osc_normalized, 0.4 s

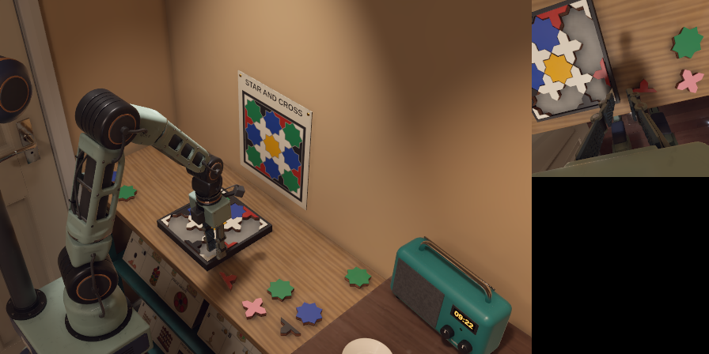R 387 28 80, 6 0 -100, 1 -100 0, 29. Base. Camera -295 -927 1241, 52 58 -62, 75 -67 0

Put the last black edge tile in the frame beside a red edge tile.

[-0.037, -0.729, 0.002, 0.002, 0.036, 0.015, 0.57, 0.000, 0.000, 0.000]
